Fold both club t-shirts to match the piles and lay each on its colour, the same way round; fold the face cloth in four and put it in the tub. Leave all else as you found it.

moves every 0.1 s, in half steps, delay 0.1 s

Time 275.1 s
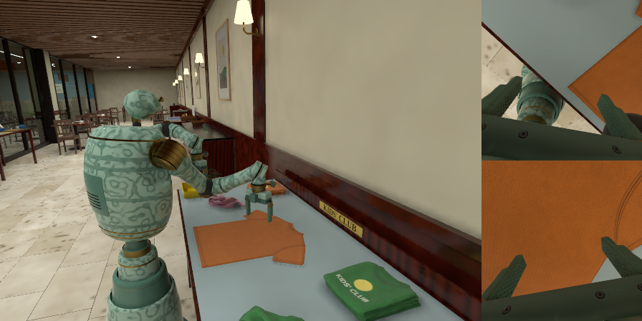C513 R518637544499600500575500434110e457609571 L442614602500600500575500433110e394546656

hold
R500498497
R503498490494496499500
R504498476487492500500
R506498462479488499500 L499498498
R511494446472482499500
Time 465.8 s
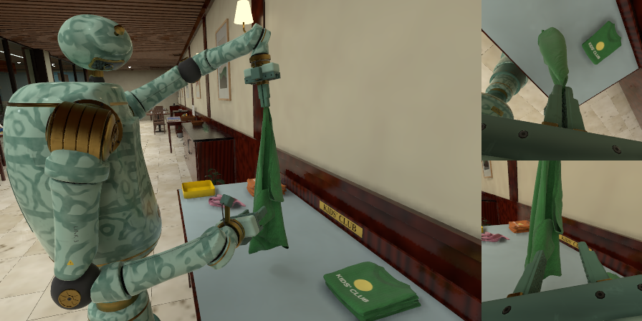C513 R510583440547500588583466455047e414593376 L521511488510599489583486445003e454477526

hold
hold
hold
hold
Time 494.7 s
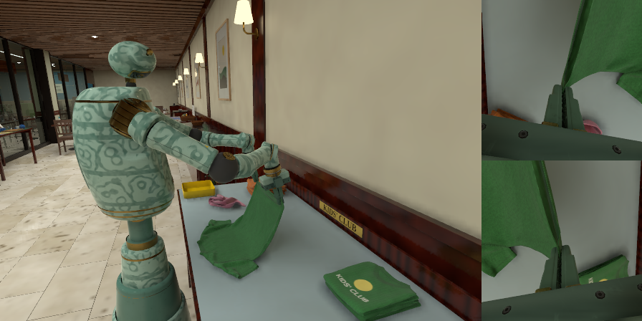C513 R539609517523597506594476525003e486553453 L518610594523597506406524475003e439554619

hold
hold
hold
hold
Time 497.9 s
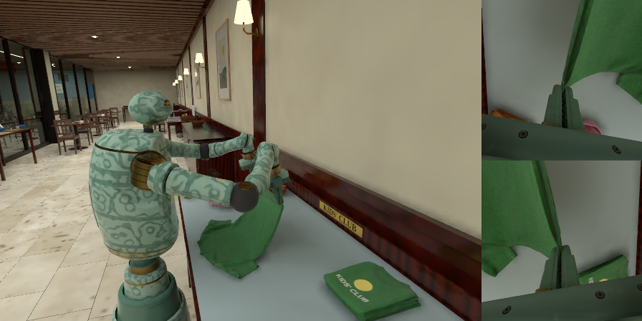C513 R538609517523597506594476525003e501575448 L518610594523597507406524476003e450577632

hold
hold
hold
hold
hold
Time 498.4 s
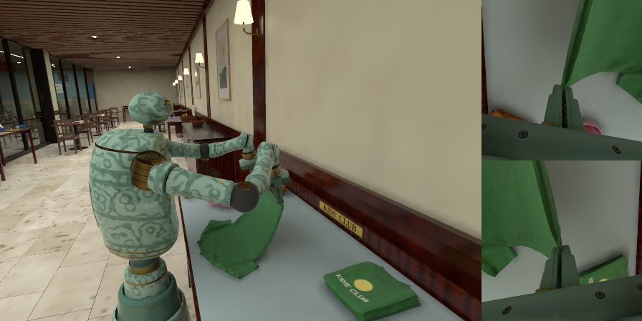C513 R539609517523597506594476525003e501575449 L518609594523597507406524476003e450576632

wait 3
R506510501500500497500 L506510501500500497500
R514522502502500496500 L512520503
R521530504502500493500 L519530505501498494500
R525532506501500492500 L523534507501498492500
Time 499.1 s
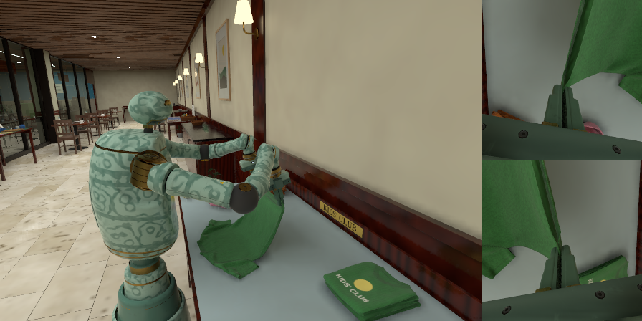C513 R540612518524597507593475525003e501577449 L520612594524597507406525476003e450578631

R526538508503500490500 L525540506503500490500
R528544506503500490500 L526544508503500490500
R530548507503500488500 L529548508503500488500
R532550508503500488500 L533552510503500488500
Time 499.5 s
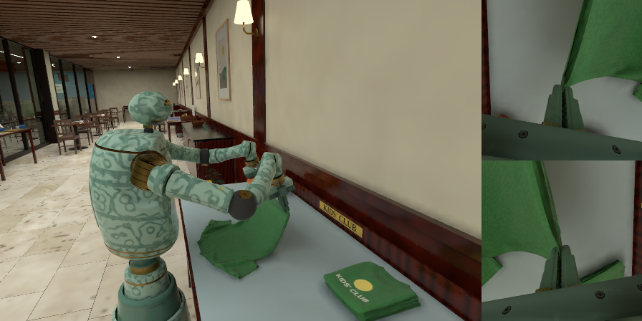C513 R546620519530595508592469525003e499583450 L525620595529595508408531475003e449584629

R535554509503500488500 L533554510503500488500
R536556508504500489500 L533556510504500489500
R535558509504500489500 L533558510504500489500
R535556509503500488500 L533558510503500490500
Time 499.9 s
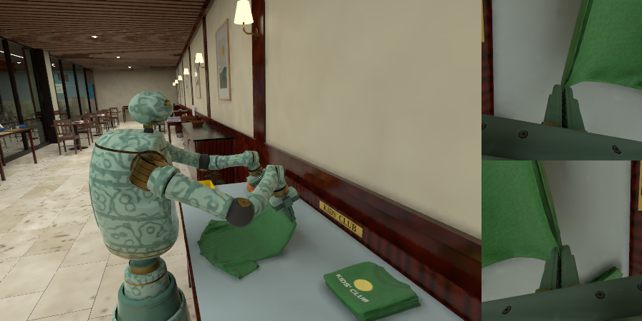C513 R553631521537592510589462524003e497590453 L532631597537592510411538476003e448591626

R532556508503500488500 L533556510501500489500
R532554508503500490500 L530552510503500488500
R530550507503500490500 L528550506504502489500
R526546508503500490500 L526548508503500490500
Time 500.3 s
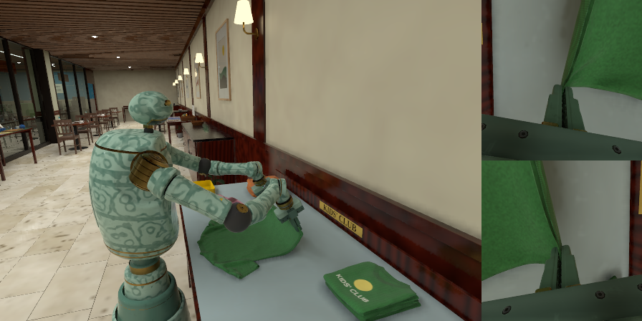C513 R560644523543589512586455523003e495595456 L540644599543589511414545476003e449596621

R524544504503500490500 L523544507503500490500
R521538504503500490500 L520538507503500490500
R516532505501502492500 L516532505502500493500
R514526505502500493500 L514526505501500494500
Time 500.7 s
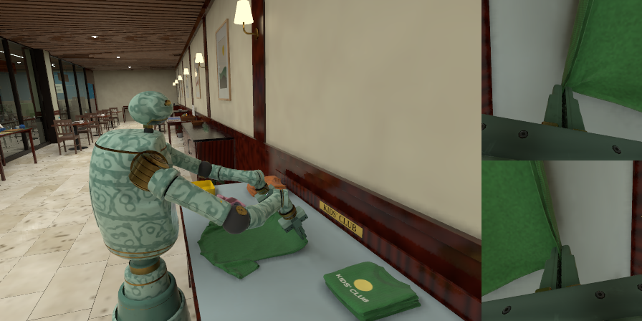C513 R565653524549586513583450523003e494599460 L545653601549586513417551478003e449599617

R508514501502500496500 L508514504
R502504499
hold
hold
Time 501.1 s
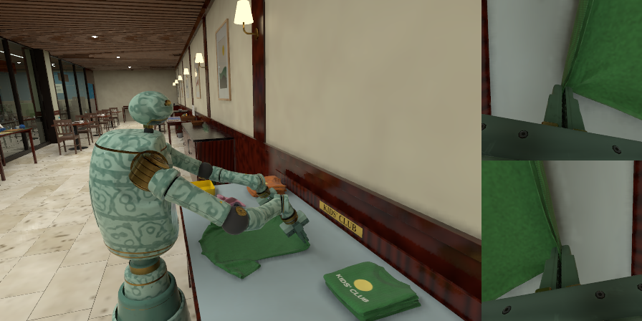C513 R567657525551585514582447522003e493600462 L547657601551585513418553478003e450600615

hold
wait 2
R503504500 L500504500502500499500
R504508499500500497500 L501510502503500498500
R506510501 L503512500
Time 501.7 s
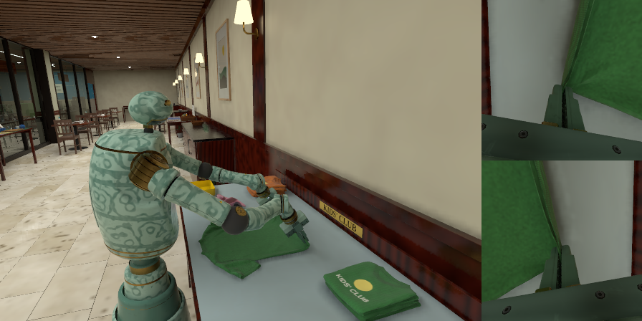C513 R567657525551585514582447522003e493600462 L547657601551585513418553478003e450600615

R503510500 L502510503502500499500
L501504502
L500502500502500499500
hold
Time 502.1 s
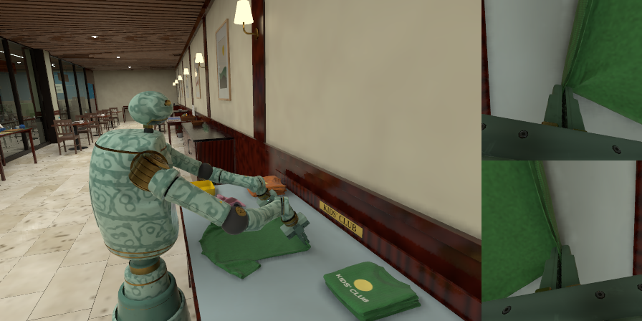C513 R568659525552584514581446522003e493601463 L548659601552584514419554479003e450600614

R499500498499502498500
L498498501
hold
R500498500
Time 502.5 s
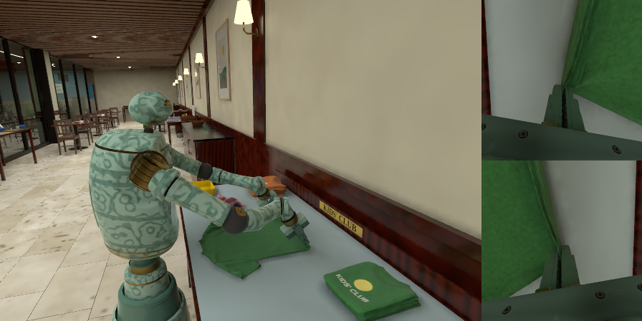C513 R568659525552584513581446521003e493601463 L548660601552584514419554479003e450600614

R503498500502498499512 L500498500499500498512
R508498501502498496500 L508498504500500497500
R515498503501500494500 L516496505501500494500
R523498507502500496500 L525496506501500494500
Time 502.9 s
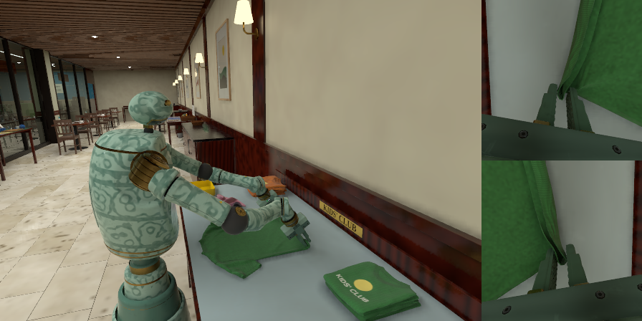C513 R569659525553583514580445522015e493601463 L548659602553584514419555479015e450600614

R529498508502500496500 L529496508501500494500
R533496510502500493500 L532496508501500494500
R532494508502500493500 L532494508501500494500
R519490505 L520492507
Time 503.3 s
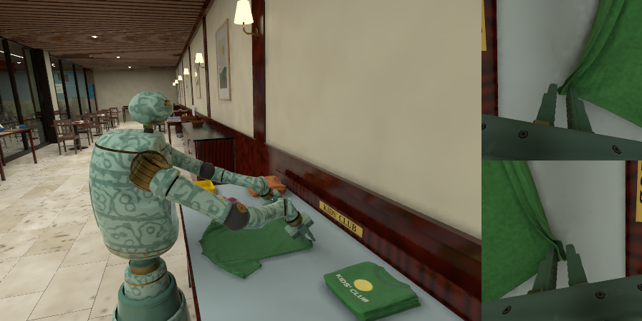C513 R575659527556581515579442521015e494599468 L554659603556581515421558479015e454598610

R508484501500500497503 L508484501500500497503
R500470500 L499470498
R494456499500500500500 L494456499500498500504
R490448497500500503500 L492448499
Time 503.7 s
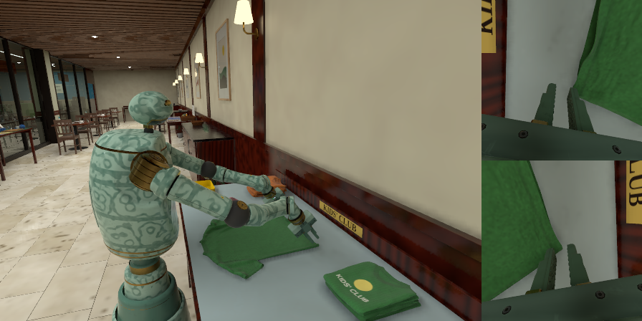C513 R578656528558580516577440521018e495598469 L557656604558580515423560479018e455596609

R489448496500500503504 L489448496500500503500
R486452495499500506500 L488454497499500506500
R485456497498500507500 L485458494497500510503
R482460496497500510500 L481460495497500510500
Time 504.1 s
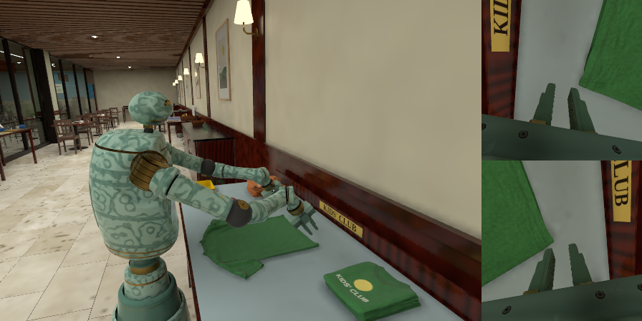C513 R575645527556581515579442521022e496595465 L555645604556581515422558478020e454594614

R478464494497500510500 L478462494497500510500
R474464492497500510500 L475464494497500510500
R471466492497500510504 L472466494497500510500
R471468492496500508500 L470468490498500507500
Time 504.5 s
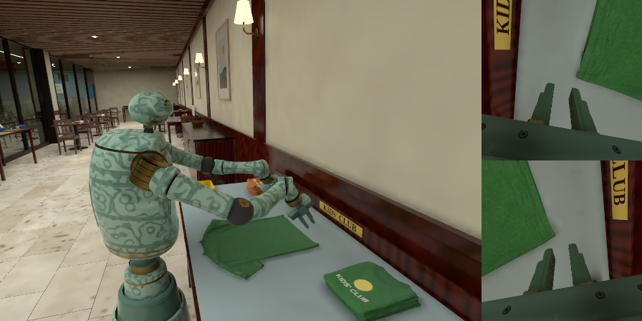C513 R571638526551585514582447522022e497593462 L551637603550585513418552478023e453592617

R470472493498500507505 L470472490498500507503
R468474492498500507500e505486481 L470476490498500507500
R470478490499500508500 L471476492498500507503
R472480494499500508500 L472480494498500507500e495490516
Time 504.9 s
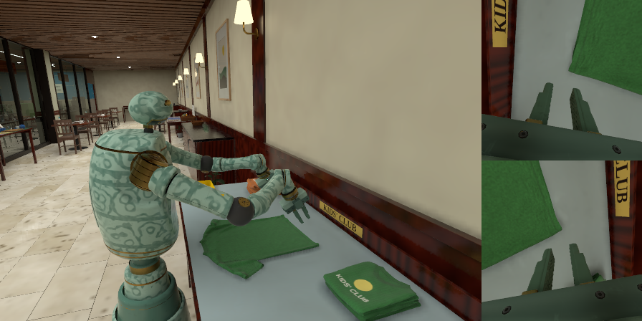C513 R565631524546588512585452523027e498591458 L544631601546588512415548477026e452591621

R475482494499500506500 L474482492498500507500
R475486494498500504500 L477486493499500506500
R480488493498500504500 L480488493499500506500
R489492496 L488492497
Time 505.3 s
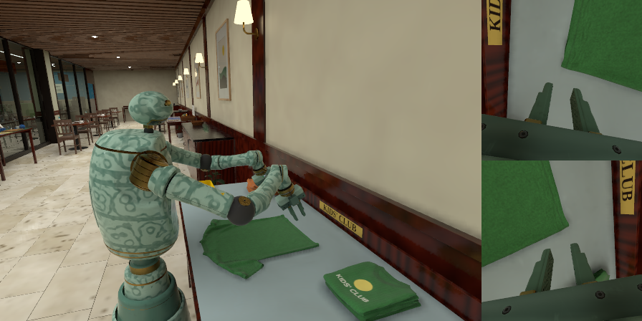C513 R559628523542590512587456523027e498589455 L539628599542590511413544477027e450590624

hold
R498500501
hold
B500500501
B500499507
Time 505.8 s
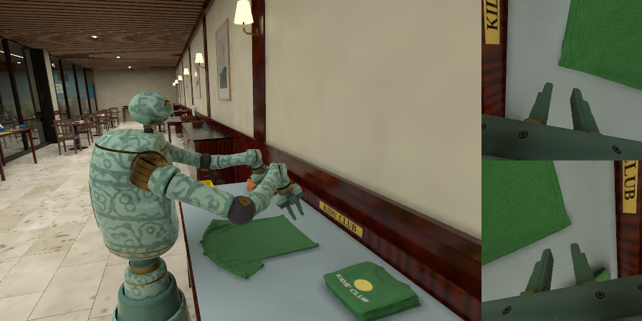C513 R558627522541590511587457524027e498589455 L538627599541591511412542477027e450590624

B501497518
B502496530
B503494542
B504493553
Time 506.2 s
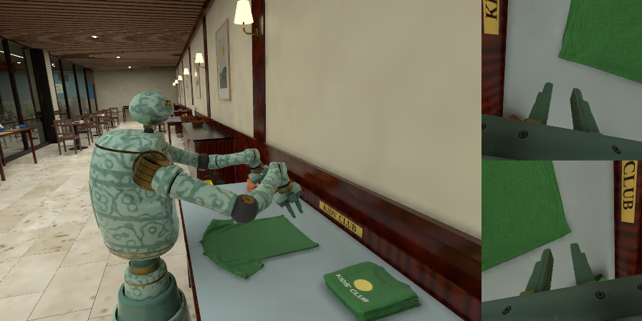C513 R558627529541590513586457528027e502589459 L534627605540591513414542472027e446590626

B504491562
B504490568
B505489574
B506489579
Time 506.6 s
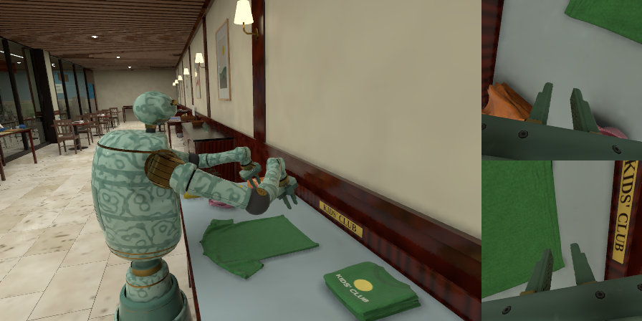C513 R557627555538590520580457542027e513589476 L520627625538591520420542458027e429590631

B506489581
B505489579
B505489577
B505490572
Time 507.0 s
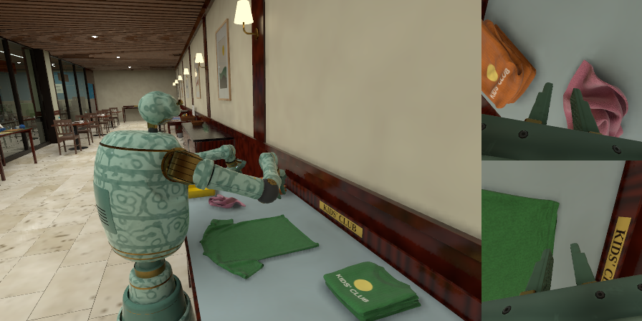C513 R548627589532590528568457560027e524589502 L496627648532591528432542440027e406590632

B505491567
B504492558
B503493550
B502495539
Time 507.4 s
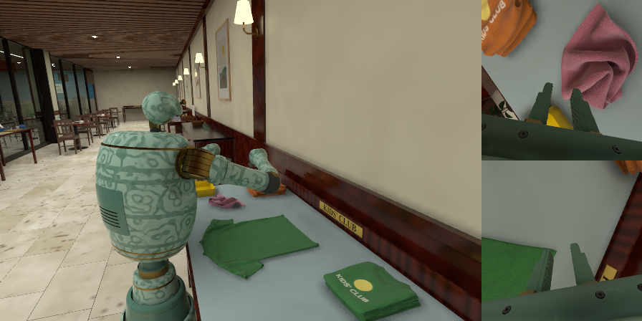C513 R534627615526590534555457572027e528589525 L471627663526591533445542428027e387590630

B502496527
B501498514
hold
hold
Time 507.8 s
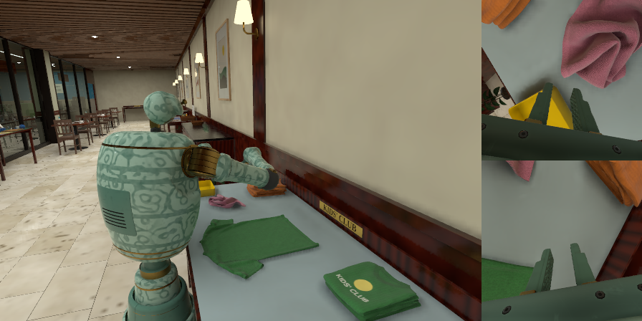C513 R527627625523590536548457576027e528589535 L460627668523591535451542424027e378590627

hold
hold
hold
R502500496501506502500 L501500492
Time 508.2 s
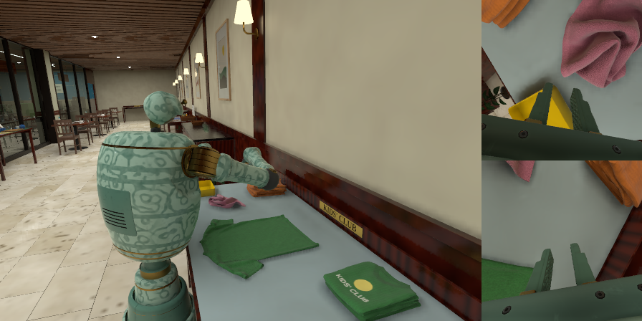C513 R527627625523590536548457576027e528589535 L460627668523591536451542424027e378590627

R504502495500512503500 L502502486498498501500
R506504495501516504500 L503504480496496501500
R506504495501518504500 L503504478496496501500
R508506491501520504500 L503506475496496501500
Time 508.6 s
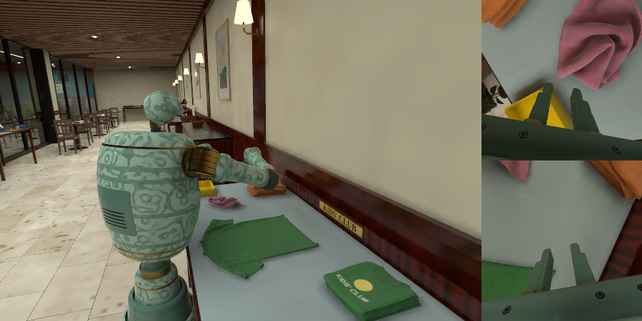C513 R528628624524591534556458572027e528589535 L460628665522591534452541422027e379590627

R508506491501522504500 L505506474497496502500
R510506493499524506500 L505506474497494502500
R510506493500524507500 L506506472496494501500
R510506490502526506500 L505508471494494502500
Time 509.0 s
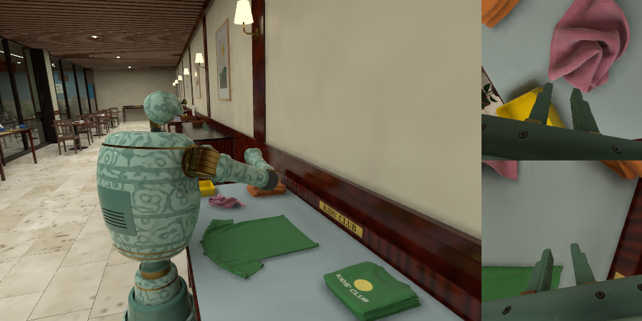C513 R530629623526592530568461561027e528589535 L461629659519592533455538419027e380591626

R511508489502528506500 L504508466494496502500
R513508490500528507500 L506508465494494502500
R511508491500530507500 L508508464494494502500
R511508489500532507500 L506510462494494502500
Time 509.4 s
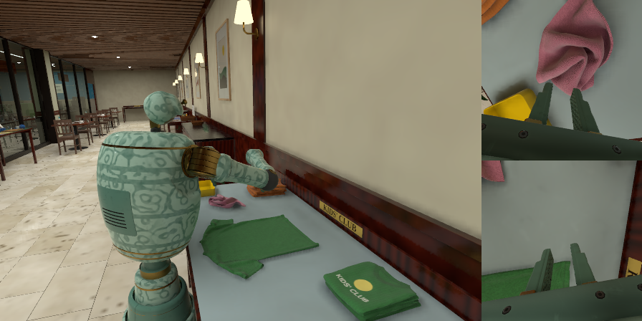C513 R532631621527593526581464546027e527590535 L463631652517594529458534416027e382592625

R511508489500532507500 L506510462494494502500
R511510489502534509500 L507510460494492502500
R513510490502534509500 L508510458494492502500
R514510489502534509500 L508510458491494502500
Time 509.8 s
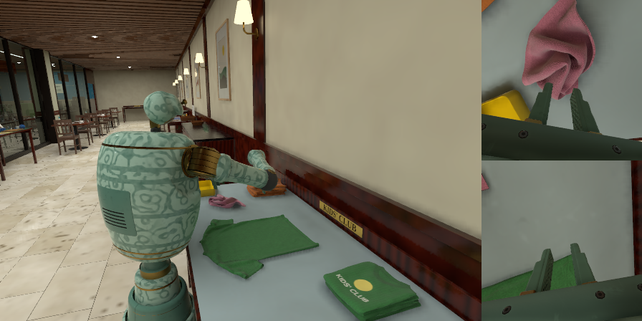C513 R535634618527594520592469524027e527590536 L464633644514595526462530413027e385593624

R514508489502536509500 L507510460492494503500
R515510486502536509500 L507510457492492503500
R515510486500536510500 L507512457494492502500
R515512486500538510500 L507512457493492500500
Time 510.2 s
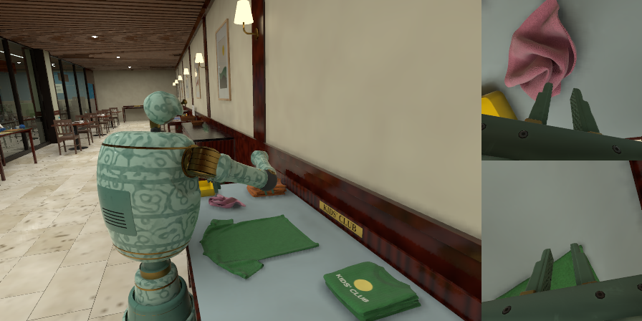C513 R538636616525596514597475499027e526590536 L466636636511597522466524409027e387594622

R514510489502538509503 L507510457492492503500
R513510487502538509500 L507510457492492503500
R513510487502536509500 L510510457494494502500
R516510488502536509500 L507512457494494502500
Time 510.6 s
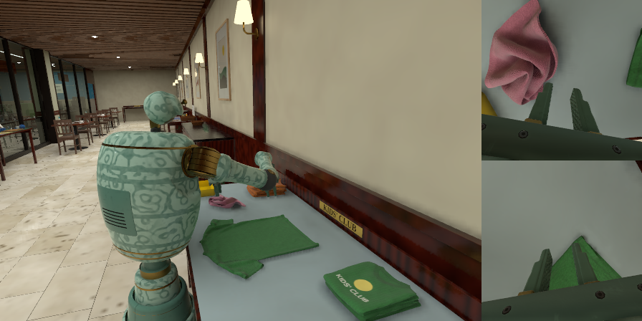C513 R541638614521597508594482472030e526590537 L467638627508598518471519406027e391595621

R514510489500536507500 L507510457492492503500
R513510487499536508500 L508510458491492502500
R513510487502534509500 L507510460493492500500
R514508489502534509500 L507510460494494502500
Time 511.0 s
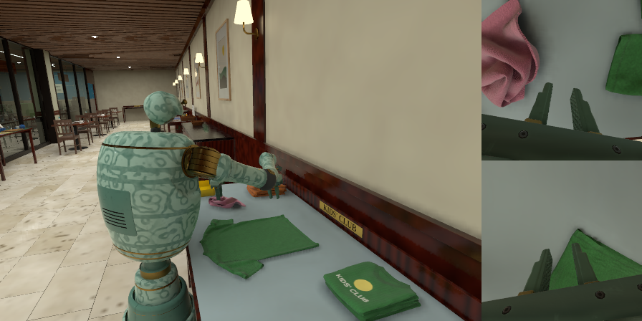C513 R544641611516599503584488448030e526590538 L469641618506599513476514404027e394596619

R513508487502532509500 L507510460494494502500
R511508489500532507500 L506510462494494502500
R513510490500532507500 L506510465494494502500
R511508491500530507500 L506508465494494502500
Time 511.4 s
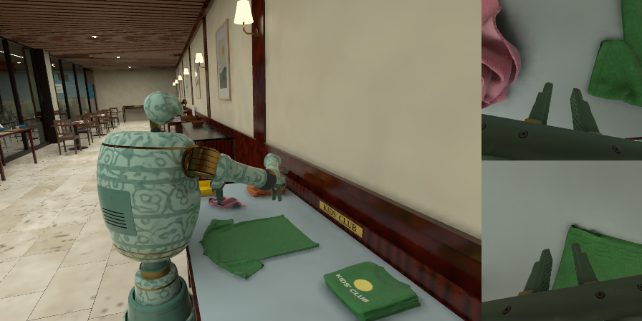C513 R547643609511599501570493429030e526590537 L471643610504600509480509402027e397597616

R511508491502528506500 L504508466494494502500
R510506490502526506500 L506506468494494502500
R510506490500524507500 L505506471494494502500
R510506493500524507500 L505506474496496501500
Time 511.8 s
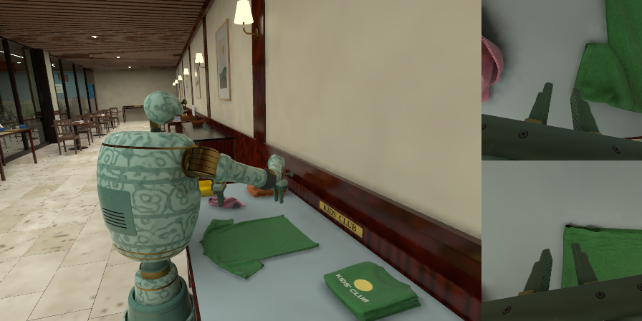C513 R549645607506600500554497416030e526590538 L472645603502600505484505401027e399598614

R508506494501522504500 L505508474496496501500
R507506492501520504500 L503506475496496501500
R507506492501518504500 L503504478496496501500
R506504495501516504500 L503504480
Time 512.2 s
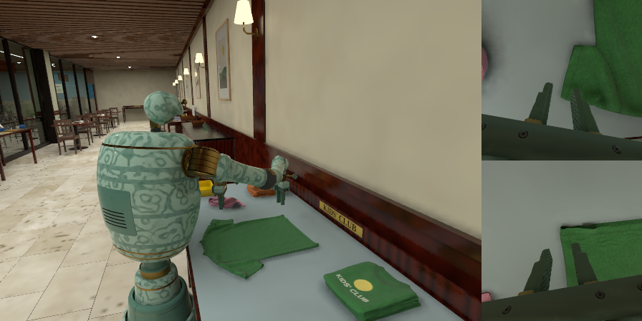C513 R551646606502600500540499408030e526589538 L473646598501600502487502401027e401599613

R505502496500514503500 L502504483498498501500
R502500496501508502500 L501502489498498501500
hold
hold
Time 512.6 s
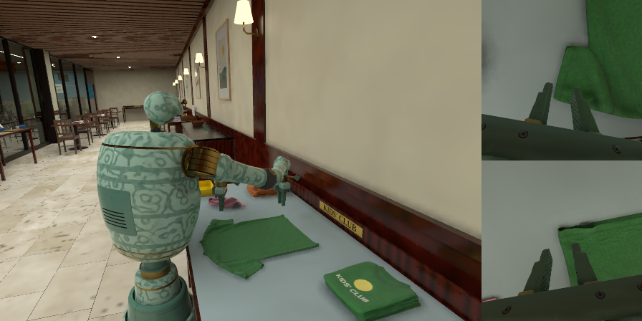C513 R552647605500600500533500405030e526589538 L473647595500600500489500401027e403599611

hold
R499510498 L499510498
R500524497 L498522494
R501536494 L500534490500502500500
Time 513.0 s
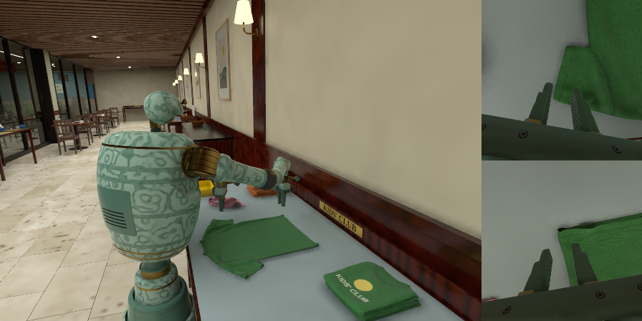C513 R552649605500600500533500406030e526590537 L473648595500600500489500401027e403600611

R501540492 L500540490
R501544492 L500542490e496530478
R501542492499502498500 L500540490500502500500
R500538493 L500534490
